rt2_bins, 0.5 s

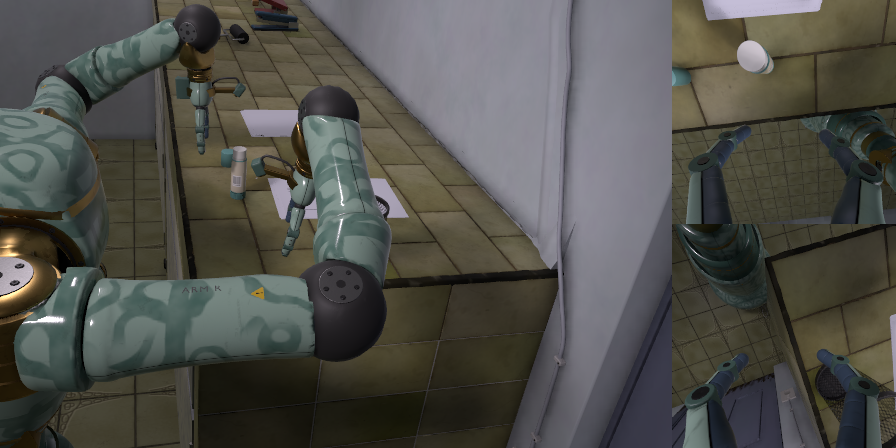R 351 70 106, -15 20 -97, 25 96 16, 54, tips 0 -34 97, 0 31 97. L 271 353 111, 6 -4 -100, -18 -98 3, 53, tips 0 33 96, 0 -31 97. Camera 177 -639 527, 28 83 -48, 96 -25 11

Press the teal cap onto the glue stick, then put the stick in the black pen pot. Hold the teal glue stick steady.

0 123 166 128 163 167 85 119 128 130 128 128 127 128 138 158 133 122 114 91 119 128 126 128 128 129 128
